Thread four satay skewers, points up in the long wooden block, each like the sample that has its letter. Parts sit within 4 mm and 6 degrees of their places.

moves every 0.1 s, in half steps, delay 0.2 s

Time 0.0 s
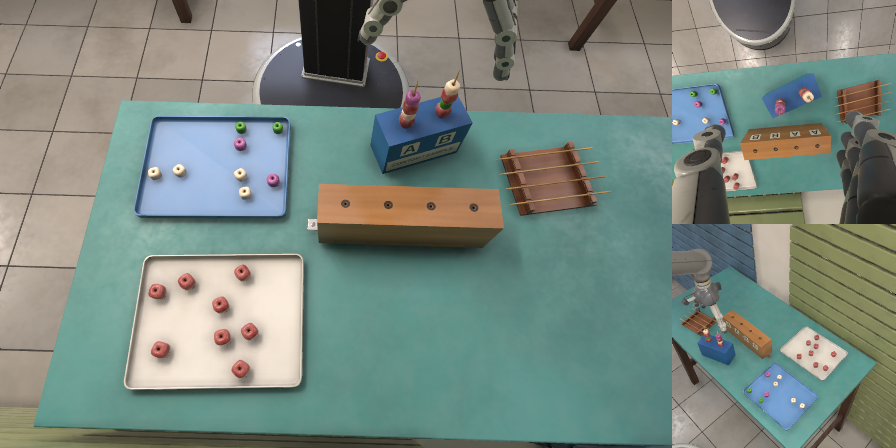C569 R534604359500600500599500483152t500408676i530590678m500590678r470590678e508493445

hold
B504500500
B514500500
B527500500
B539500500
B549500500
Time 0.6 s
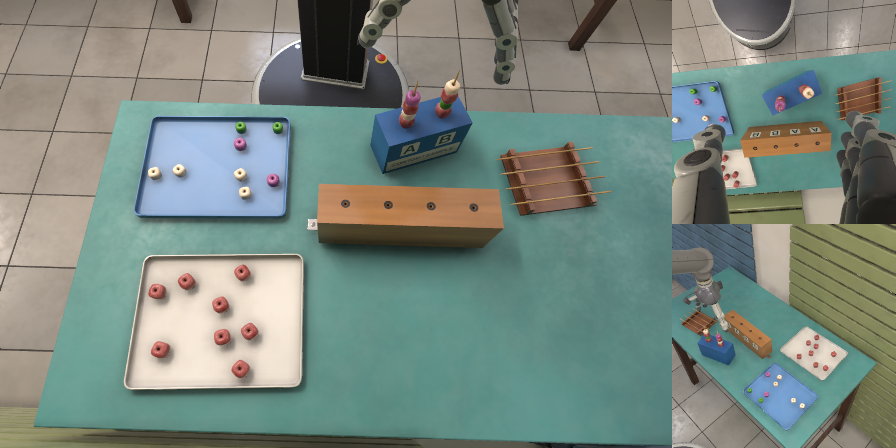C569 R533604353500600500599500483152t500408676i530590678m500590678r470590678e507493439

B556500500
B560500500
B560500500
B558500500
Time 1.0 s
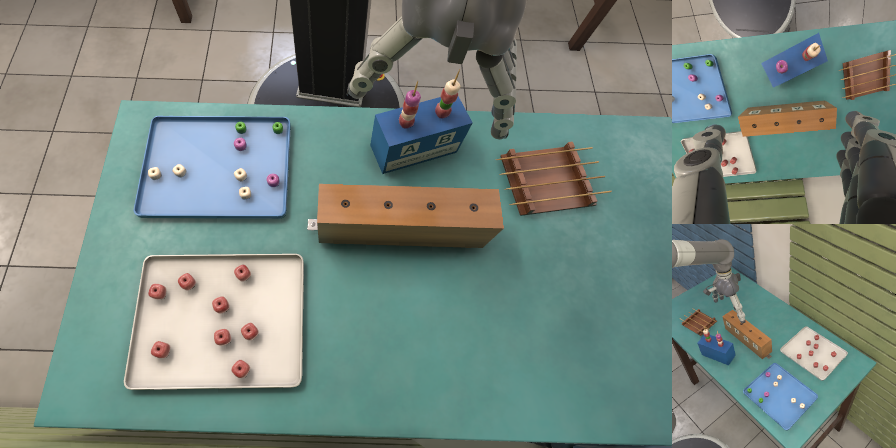C569 R529604329500600500599500483152t500408676i530590678m500590678r470590678e503493415

B551500500
B542500500
B531500500
B519500500
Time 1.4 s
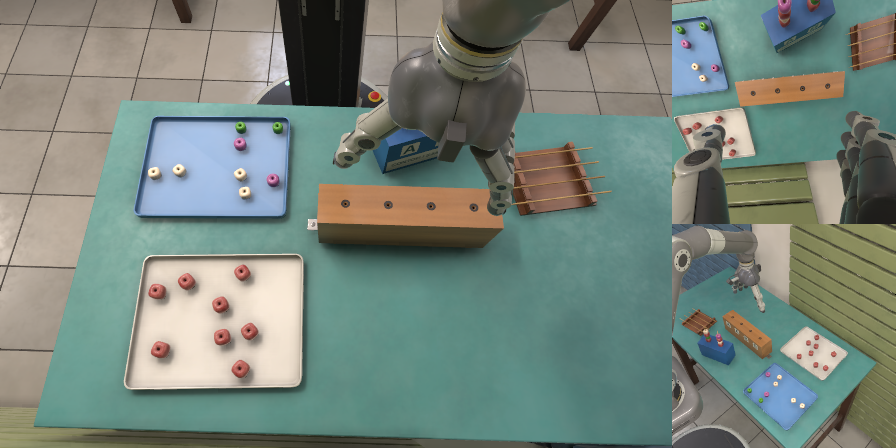C569 R525604306500600500599500483152t500408676i530590678m500590678r470590678e499493393

hold
hold
hold
hold
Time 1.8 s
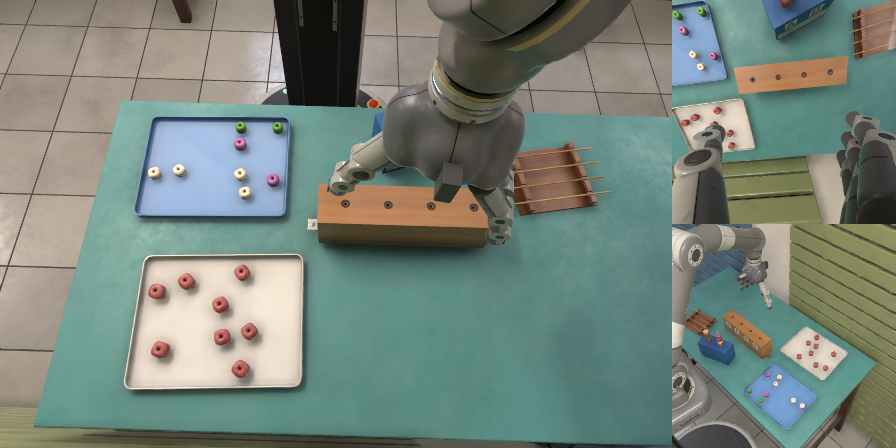C569 R524604302500600500599500483152t500408676i530590678m500590678r470590678e498493388

hold
hold
hold
hold
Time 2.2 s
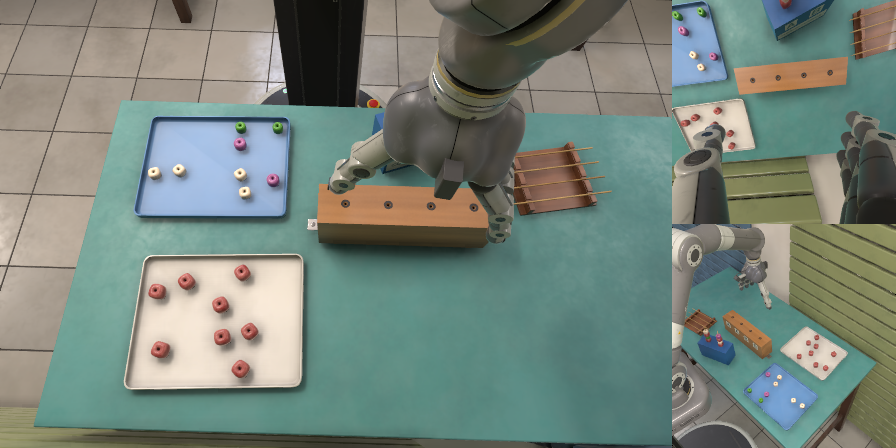C569 R524604302500600500599500483152t500408676i530590678m500590678r470590678e498493388

hold
Ri500504498r500504498
Ri500515493r500515493
Ri500524487r500524487
